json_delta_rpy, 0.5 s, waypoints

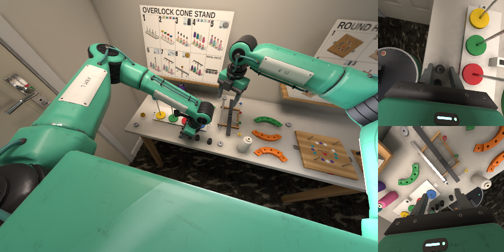R 589 -30 191, -1 0 -100, -50 -87 0, 69. L 463 150 30, 0 47 -88, 100 -1 0, 42. Base. Camera 127 20 587, 56 16 -81, 27 -96 0

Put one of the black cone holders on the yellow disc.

{"right": {"position": {"x": -0.1, "y": 0.1, "z": 0.1}}, "left": {"position": {"x": -0.8, "y": -0.1, "z": -3.6}, "rotation": {"roll": 0.0, "pitch": 0.1, "yaw": 0.0}, "grip": 0.00}}
